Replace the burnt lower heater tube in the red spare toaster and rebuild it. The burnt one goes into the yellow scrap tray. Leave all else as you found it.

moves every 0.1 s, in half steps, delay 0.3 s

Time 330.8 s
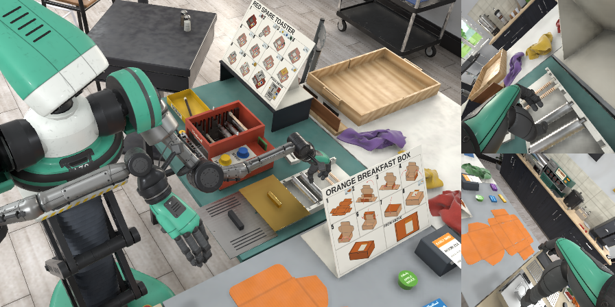C543 R489719420500600499582500443096t515488623i521606624m504606625r487607622l472604602e390688403 L596808559500600500415500447030t515476624i523431625m506431625r490460566l478461560e497762512

hold
L497524501
L497546501
L496552500
L497536501
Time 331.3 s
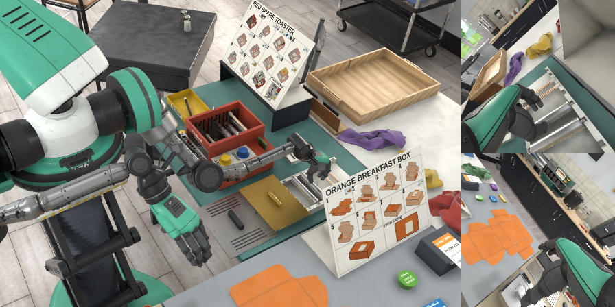C543 R489719420500600499582500443096t515488623i521606624m504606625r487607622l472604602e390688403 L596809559500600500415500447030t515476624i523431625m506431625r490460566l478461560e497762512

L500522500
L500514500
Lt500503501
hold
Lt500504501
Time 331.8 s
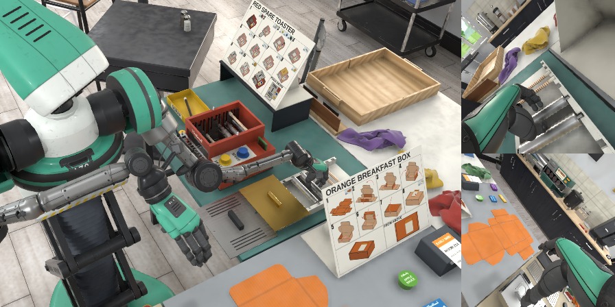C543 R490719420500600499582500443096t515488623i521606624m504606625r487607622l472604602e390688403 L595818559500600500415500447028t515474624i523430625m506431625r490460566l478461560e496764514

Lt500497500i500505500m500505500
hold
Lt500496500i500505500m500505500
Lt500502500i500506500m500500499
Lt500496499i500503499m500503499l501500499
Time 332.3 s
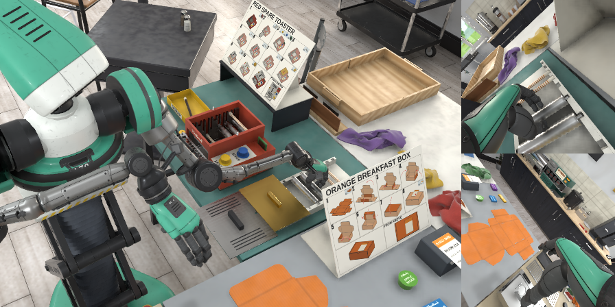C543 R489719420500600499582500443096t515488623i521606624m504606625r487607622l472604602e390688403 L595819559500600500415500447023t515472624i524433626m506434625r490460566l478461560e496764514

Lt501485495i499507497m500508497r500500497l501499498
Lt502474491i498511496m499512496l501500497
Lt503473490i498513496m499512495r500500497l501500497
Li498513496m499513495r500500497
Li498514495r500500497l500500497
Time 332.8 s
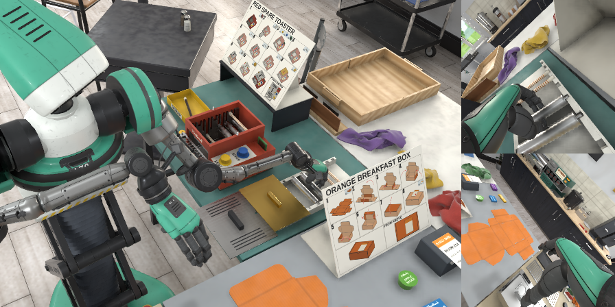C543 R490719420500600499582500443096t515488623i521606624m504606625r487607622l472604602e390688403 L595819559500600500415500447019t515470624i524436625m506436625r490460565l479461559e496764514

Lr500500497
Lr500500497l500500498
Lr500499497l500499498
hold
hold
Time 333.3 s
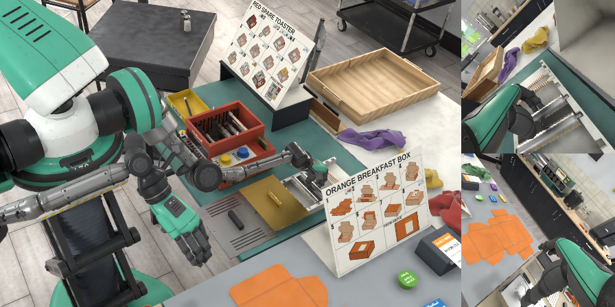C543 R489719420500600499582500443096t515488623i521606624m504606625r487607622l472604602e390688403 L595819559500600500415500447018t515469624i523436625m506436625r490460560l479461554e496764514

Lr499499498l500499498
L498498499
hold
Lr500498499l500499499
hold
hold
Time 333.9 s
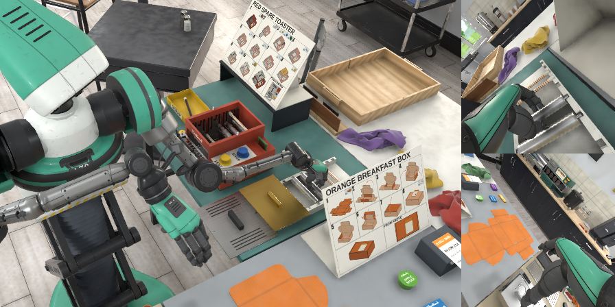C543 R490719420500600499582500443096t515488623i521606624m504606625r487607622l472604602e390688403 L595819559500600500415500447018t515469624i523436625m506436625r490459556l478459551e496764514

L500476500
L500456500
L494446501
L484448506e499494480
L464440515497500501500
L444428524496500502500
L431418530497500505500
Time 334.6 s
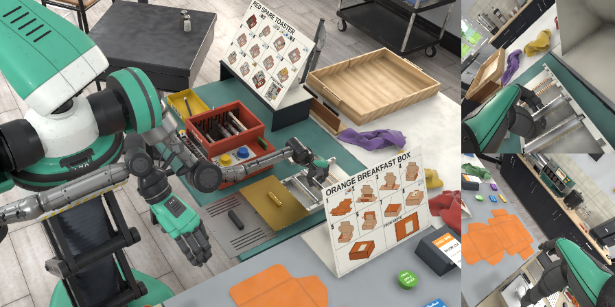C543 R490719420500600499582500443096t515488623i521606624m504606625r487607622l472604602e390688403 L595813559500600500415500447018t515469624i523436625m506436625r490457556l478458550e496763512

L427414532497500505500
L425416535497500505500
L422420536497500505500
L416432539496500507500
L408444541496500507500
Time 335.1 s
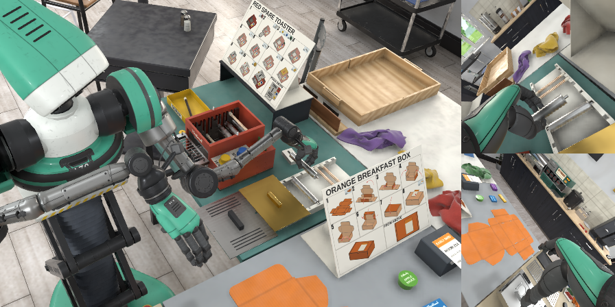C543 R489719420500600499582500443096t515488623i521606624m504606625r487607622l472604602e390688403 L581795565498600498415498447018t515469624i523436625m506437625r490457556l478458550e493764507

L401456544496500507500
L397464546494502506500
L396474548496500507500
L395480549496500507500t502474490
L393484548495500508500
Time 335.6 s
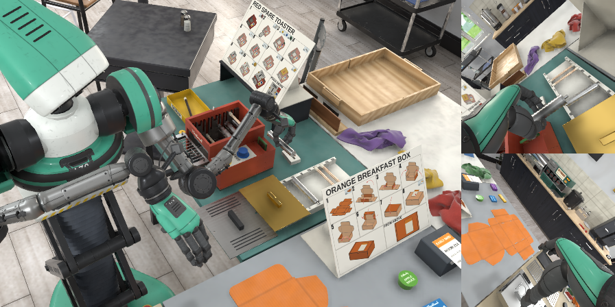C543 R490719420500600499582500443096t515488623i521606624m504606625r487607622l472604602e390688403 L560779574495600495416493447018t515469624i523436625m506437625r490457556l478458550e492765508

L392486550495500508500
L393490548494500506500
L393496548494500506500
L393500548496500507500
L399500547496500507500e517494544
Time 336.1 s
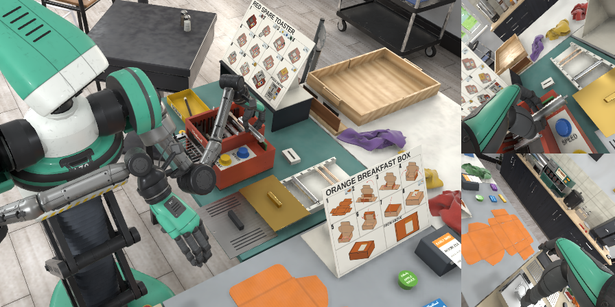C543 R489719420500600499582500443096t515488623i521606624m504606625r487607622l472604602e390688403 L533774585490599491416487447018t515469624i523436625m506437625r490457556l478458550e491767514

L415500540496500507500e546470529
L433500531e557456518
L461502516e538470510
Le516488505
hold
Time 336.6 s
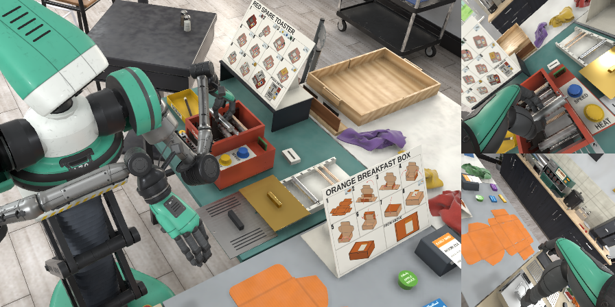C543 R489719420500600499582500443096t515488623i521606624m504606625r487607622l472604602e390688403 L508773597486598487417481448018t515469624i523436625m506437625r490457556l478458550e495766524

hold
hold
L500522500490502496500e515484498
L500542500485502490500e529470499
L500546500487502491500e528470494
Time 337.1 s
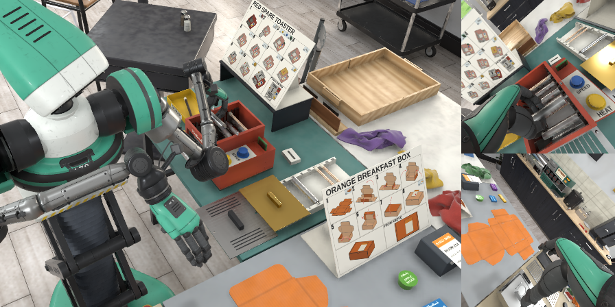C543 R489719419500600499582500443096t515488623i521606624m504606625r487607622l472604602e390688403 L503774598485598486417480448018t515469624i523436625m506436625r490457556l478458550e500763525

L500536500e517482492
L498520503e512486496
L496510507502500501500e512488500
L497506505505500503500
L499512502507500504500
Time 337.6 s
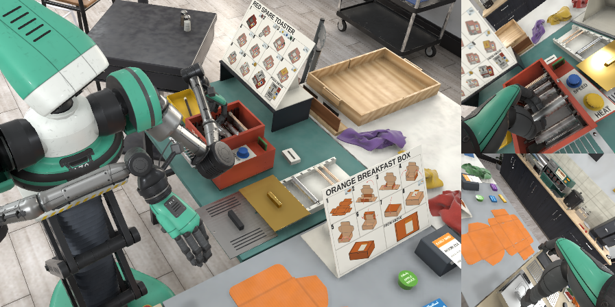C543 R490719420500600499582500443096t515488623i521606624m504606625r487607622l472604602e390688403 L503782598489597478415479451018t515469624i523436625m506436625r490457556l478458550e505758524

L501516498508500505500
L502516497511500505500
L502514497513500509500
L504514498515500510500
L504510498512500508500
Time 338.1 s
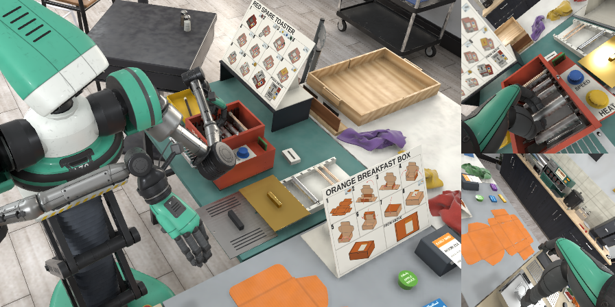C543 R490719419500600499582500443096t515488623i521606624m504606625r487607622l472604602e390688403 L503785599486597482416479450018t515469624i523436625m506437625r490457556l478458550e505757521

L502506497508500503500t501474490i499513496
L498504496503500502500
L495504497
L496504500
L502506501498502499500
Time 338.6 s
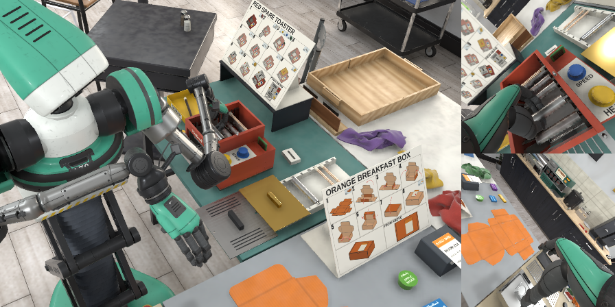C543 R489719419500600499582500443096t515488623i521606624m504606625r487607622l472604602e390688403 L503789599480598492417479448018t515469624i523436625m506437625r490457556l478458550e502759514

L503506502498504499500
L502504501
L497504501500496500500
L496504500498492499500
L497506498497496498500
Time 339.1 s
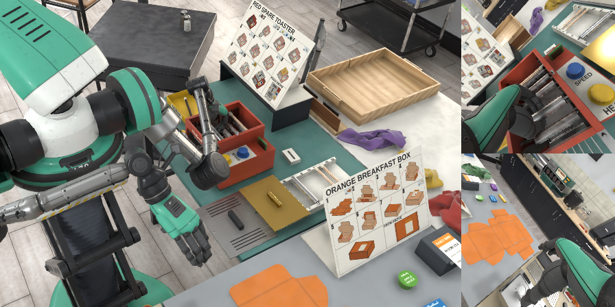C543 R489719420500600499582500443096t515488623i521606624m504606625r487607622l472604602e390688403 L503790599480598492416479449018t515469624i524436625m506436625r490457556l478458550e501759514

L500506500497502498500
L502508501497504498500
L501506503497502498500
L499504502
hold
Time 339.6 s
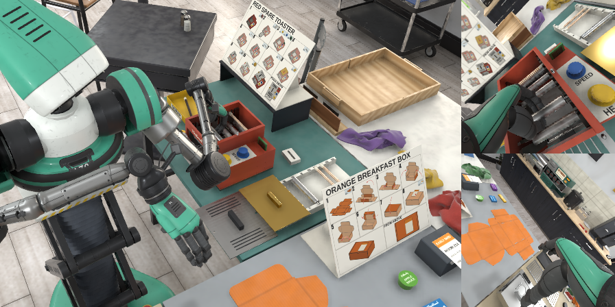C543 R490719420500600499582500443096t515488623i521606624m504606625r487607622l472604602e390688403 L503792598481598490417479448018t515469624i524436625m506436625r490457556l478458550e501759514

hold
hold
L502520501496500507500
L502540501492500512500
L502546501491500513500
L502538501494500510500
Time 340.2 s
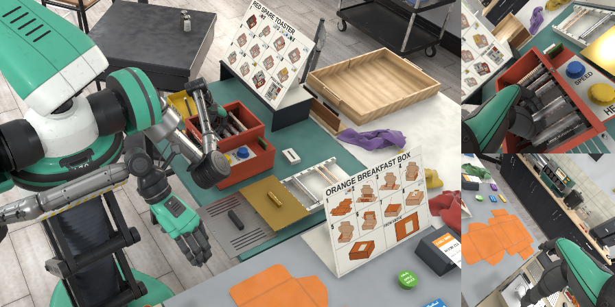C543 R489719420500600499582500443096t515488623i521606624m504606625r487607622l472604602e390688403 L503793599482598489417479449018t515469624i524436625m506436625r490457556l478458550e502759515

L502526501
L500516500
L500508500
L500502500
hold
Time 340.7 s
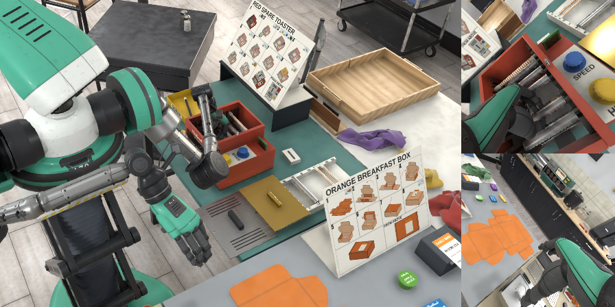C543 R490719420500600499582500443096t515488623i521606624m504606625r487607622l472604602e390688403 L503802599474595483419469450018t515469624i524436625m506436625r490457556l478458550e500761516

hold
Lt503475491
Lt501488496i499506498m500506497
Lt499500500i500499500m500500501
Lt500501500m500499500
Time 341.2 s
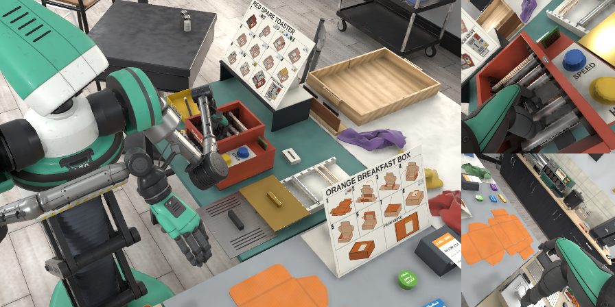C543 R489719420500600499582500443096t515488623i521606624m504606625r487607622l472604602e390688403 L503803599474595484419469450018t515469624i524436625m506436625r490457556l478458550e500761515

Lt500502500i500499500m500499500
Lt500502500i500498500m500498499
Lt500503500i500498500m500498500
Lt500504500m500498500
hold
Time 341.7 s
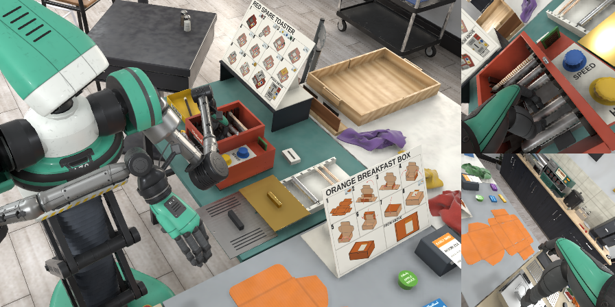C543 R490719420500600499582500443096t515488623i521606624m504606625r487607622l472604602e390688403 L503803599474595484419469450021t515470624i524434626m506434626r490457556l478458550e500761515

Lt500504501
Lt500505501
hold
Lt499505501
hold
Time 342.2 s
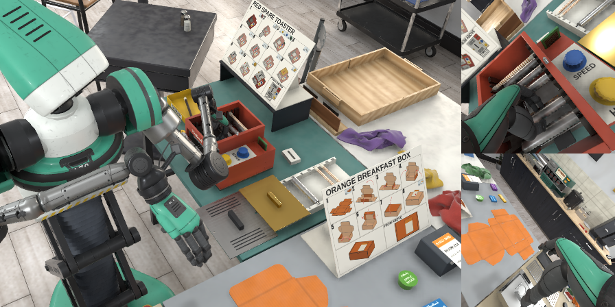C543 R490719420500600499582500443096t515488623i521606624m504606625r487607622l472604602e390688403 L503803599474595484419469450024t515471623i524432626m506432626r490457556l478458550e500761516

L498496499t499506501
L498478499
L498454499
L497428501
L500414500t501499500r500501502l500501501e522482521
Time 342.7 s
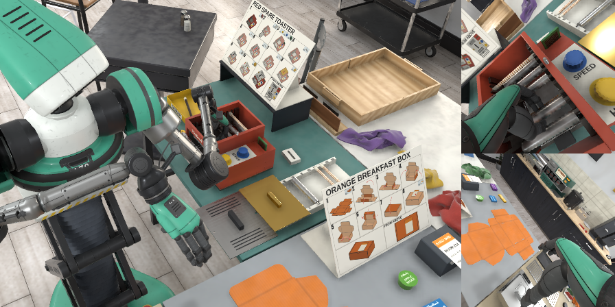C543 R490719420500600499582500443096t515488623i521606624m504606625r487607622l472604602e390688403 L503803599474595484419469450025t515472623i524432626m506432626r490457556l478458550e500761516

L500412500t501497500r500502506l501502505e538466522
L503420499t501499500i500499500m500499500r500502504l501503505e545452519
L506444499r500501506l501501506e536458511
L513466494r500501505e525466497
L532476483501500498500r500501505e523462475
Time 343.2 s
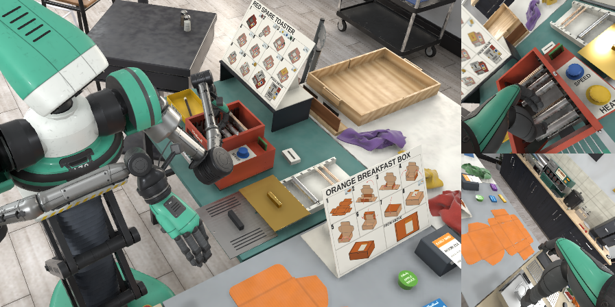C543 R489719420500600499582500443096t515488623i521606624m504606625r487607622l472604602e390688403 L503786599474595484419470450029t514476624i524432626m506432626r490458558l478459552e505757519

L554474471503500495500r500500502l500500502e521452452
L575478457505500492500r500500501e506460435
L589486450505500492500
L594502446505500492500
L596516447504500490500
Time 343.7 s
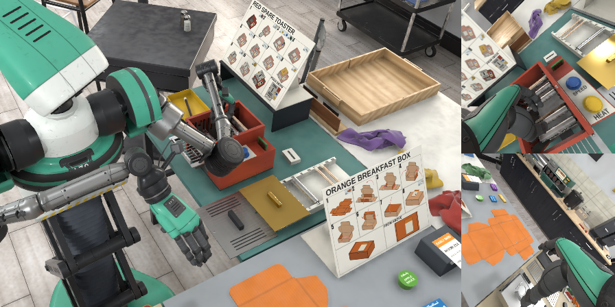C543 R489719420500600499582500443096t515488623i521606624m504606625r487607622l472604602e390688403 L509776596476596485419471450030t515476624i524431626m506431626r490460566l479461558e512746515

L594526449504500490500
L592532449505500492500
L592536449506500490500
L590538448506500490500
L589544450505500492500
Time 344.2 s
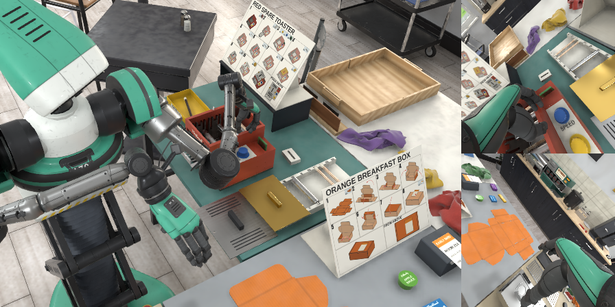C543 R489719420500600499582500443096t515488623i521606624m504606625r487607622l472604602e390688403 L532777583482598489417479448030t515476624i524431626m506431626r490460566l479461559e507743498

L585550452505500492500
L584556454505498492500
L581556455505498492500
L581558455505500492500
L581558455506500490500
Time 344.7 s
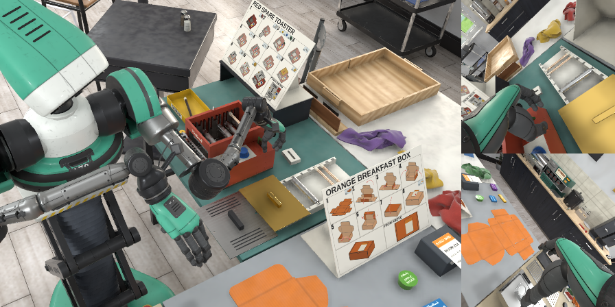C543 R489719419500600499582500443096t515488623i521606624m504606625r487607622l472604602e390688403 L555787571489599493416487448030t515476624i524431626m506431626r490460566l479461559e500743489

L580558456505500492500
L576554459505500492500e505504510
L564546467504500493500
L548534474503500492500
L525518490
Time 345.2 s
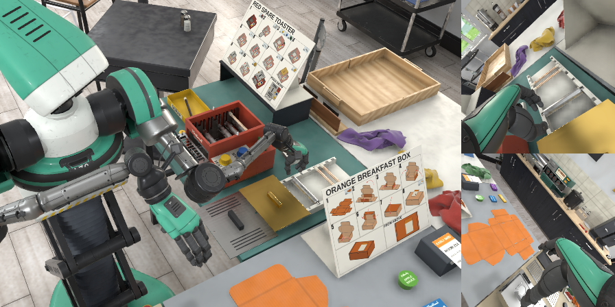C543 R489719419500600499582500443096t515488623i521606624m504606625r487607622l472604602e390688403 L576802559496600498415495447030t515476624i524431626m506431626r490460566l479461559e498746489

L508506498
L499500502
hold
hold
hold
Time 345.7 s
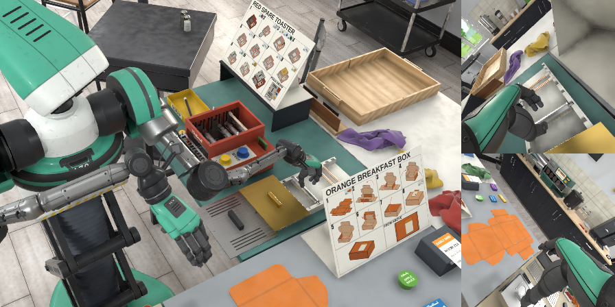C543 R490719420500600499582500443096t515488623i521606624m504606625r487607622l472604602e390688403 L587809554500600500415500447030t515476624i524431626m506431626r490460566l479461559e499747492

hold
L499502502
hold
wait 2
L498522499
L498544499500498500500
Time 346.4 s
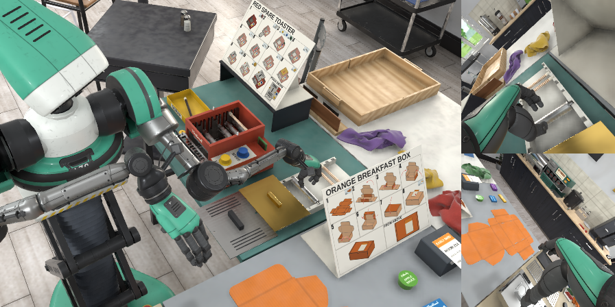C543 R489719420500600499582500443096t515488623i521606624m504606625r487607622l472604602e390688403 L587809554500600500415500447030t515476624i524431626m506431626r490460566l479461559e499747492

L497548501
L500534500
L498522499
L498512499
L500506500
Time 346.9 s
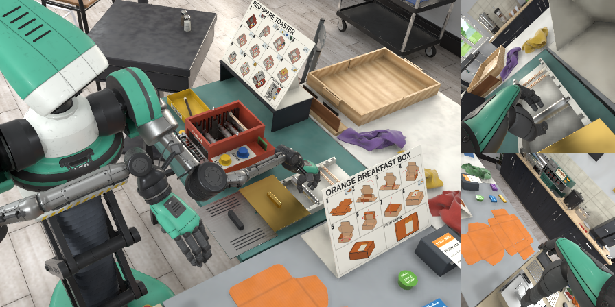C543 R490719420500600499582500443096t515488623i521606624m504606625r487607622l472604602e390688403 L586817554500600500416500446030t515476624i524431626m506431626r490460566l479461559e499749493

hold
hold
L499498502t500497500i500504500m501503500
Lt500495500i500506500m501506500
Li500506500
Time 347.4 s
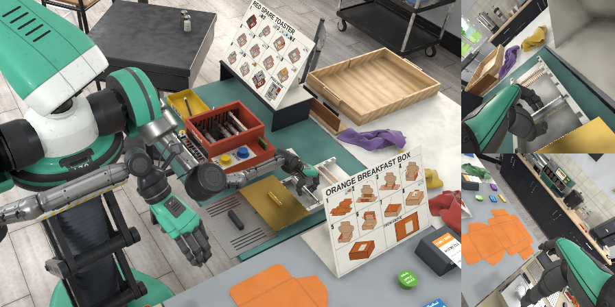C543 R489719420500600499582500443096t515488623i521606624m504606625r487607622l472604602e390688403 L587819553500600500416500446030t515476624i524431626m506431626r490460566l479461559e498751494

Lt500496500i500501500m500506500
Lt500498500m499501499
Lt501490497i499507498m499506497r500500499l500500499
Lt502480493i498513496m499511495r500500497l500500497
Lt503473490i497516495m499515494l501500497
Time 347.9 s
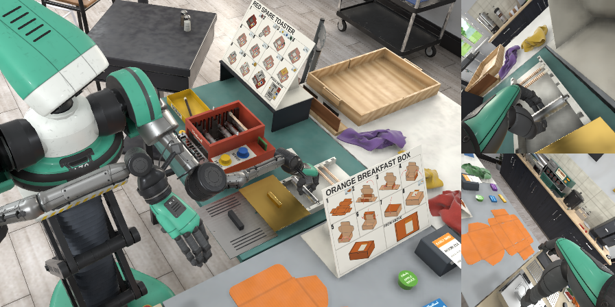C543 R490719420500600499582500443096t515488623i521606624m504606625r487607622l472604602e390688403 L587819554500600500416500446021t515472625i524435626m507436626r490460566l479461559e498751494

Lr500500497
Lt503474490i498516495r500500497l501499498
Lm500514494l501499498
Lr500500497l500500498
Lr500500497l500500498
hold
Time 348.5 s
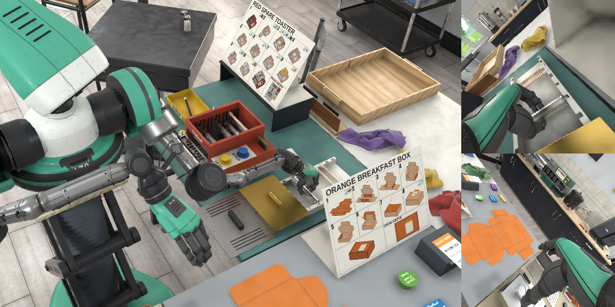C543 R490719420500600499582500443096t515488623i521606624m504606625r487607622l472604602e390688403 L587819554500600500416500446018t515470624i524437626m505437625r490460562l479460556e498751494

L498488499r500499498l500499498
L498466499
L496448502
L491442506r499499499l500499499
L476436515499500502500e503478481
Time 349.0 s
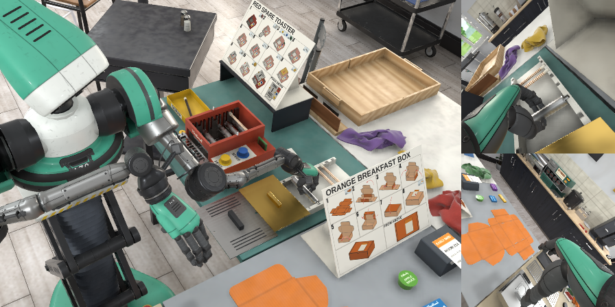C543 R490719420500600499582500443096t515488623i521606624m504606625r487607622l472604602e390688403 L586818554500600500416500446018t515470624i525437626m506437625r490460558l479459552e498751494

L458422528498500503500e502474478
L444410540497500505500r500499499e506472480
L438406541497502505500
L434408543497502505500
L429416547497500505500
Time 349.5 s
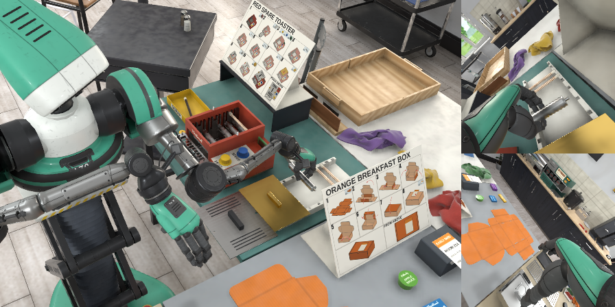C543 R490719420500600499582500443096t515488623i521606624m504606625r487607622l472604602e390688403 L580802557499600499416499446018t515470624i525437626m507437625r490458557l478458551e498746489

L422428552494500506500
L414444557494500506500
L408458562496500507500
L403470566496500507500e528494534
L402476568493500507500
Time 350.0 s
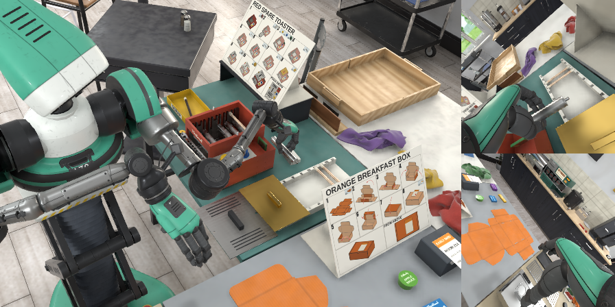C543 R489719419500600499582500443096t515488623i521606624m504606625r487607622l472604602e390688403 L563781569496600495415494447018t515470624i525437626m507437625r490458556l478458551e501741488

L400482567493500507500
L400488567495500508500
L400490567496500507500
L401492565496500507500
L401494565496500507500
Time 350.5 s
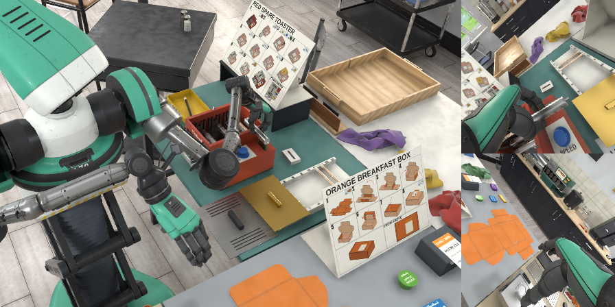C543 R489719420500600499582500443096t515488623i521606624m504606625r487607622l472604602e390688403 L538775584490599491416487447018t515470624i525438626m507437625r490458556l478458551e508740497

L412498560496500507500
L428500549494500506500
L451502533
hold
L493500503
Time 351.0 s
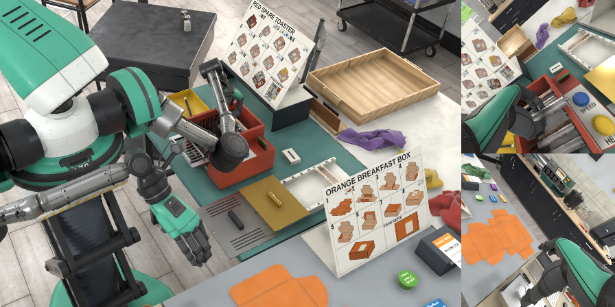C543 R489719420500600499582500443096t515488623i521606624m504606625r487607622l472604602e390688403 L515774600485598487417481448018t515470624i525438626m507437625r490458556l478458551e515741516

hold
hold
L500522500493500496500
L500544500487500491500
L500548500488498492500
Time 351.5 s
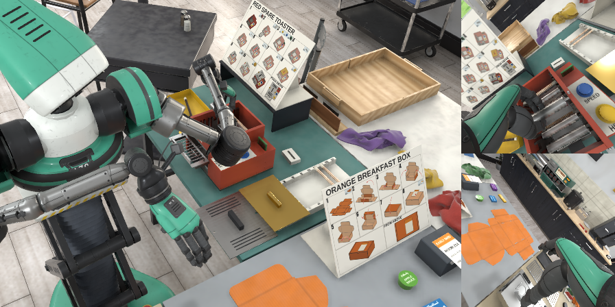C543 R489719419500600499582500443096t515488623i521606624m504606625r487607622l472604602e390688403 L510774603484598486417479448018t515470624i525438626m507437625r490458556l478458551e516741523

L500534500
L496520502
L495510504
L497508505503500502500
L499512502507500504500
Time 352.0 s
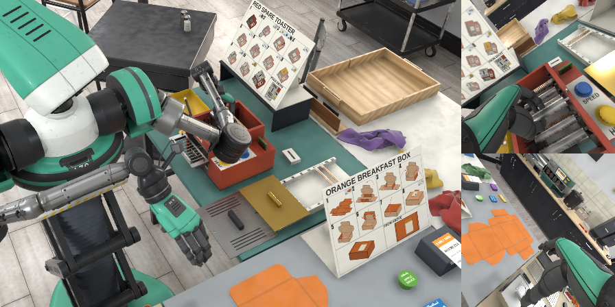C543 R490719420500600499582500443096t515488623i521606624m504606625r487607622l472604602e390688403 L510783603489597479416479449018t515470624i525438626m507437625r490458556l478458551e517740524

L501516498508500505500
L501516498510500506500i496516494m499513495r500499499
L502516497513500509500
L504514498515500510500
L503510499512500508500
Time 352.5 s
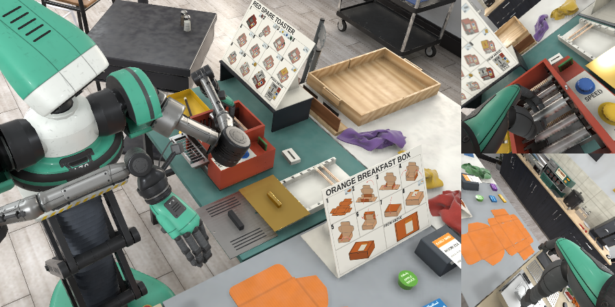C543 R490719419500600499582500443096t515488623i521606624m504606625r487607622l472604602e390688403 L510786603486598483417479448018t515470624i525437626m507437625r490458556l478458551e516742522

L503506499507500504500
L498504499
L495502497502500501500
L497504498500502500500
L500506500
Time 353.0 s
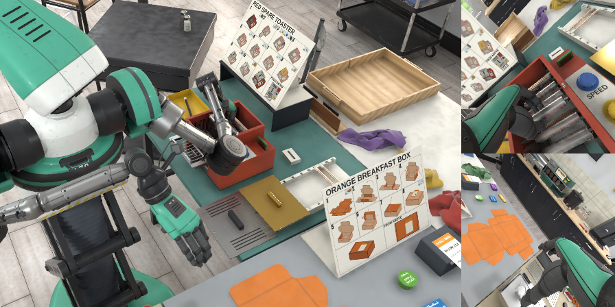C543 R489719419500600499582500443096t515488623i521606624m504606625r487607622l472604602e390688403 L510789603480598492418479446018t515470624i523437626m506437626r490457556l478458551e513744516

L502506501498502499500
L502504501
L497504501498498499500
L496504500498494499500
L497504501498496499500
